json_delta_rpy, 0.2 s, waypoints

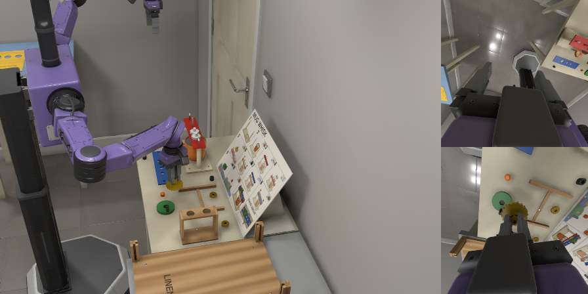R 390 -374 128, 0 0 -100, 93 36 0, 15. L 499 309 433, 0 0 -100, 0 -100 0, 94. Base. Camera 35 -1701 1227, 30 76 -57, 93 -35 3

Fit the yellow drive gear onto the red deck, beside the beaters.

{"right": {"position": {"x": 33.6, "y": 60.1, "z": 21.9}, "rotation": {"roll": 0.0, "pitch": 0.0, "yaw": -11.5}, "grip": 0.00}, "left": {"position": {"x": 0.1, "y": 0.2, "z": -0.1}}, "base": {"forward": -0.2, "left": 0.0, "turn_left": 0.0}}
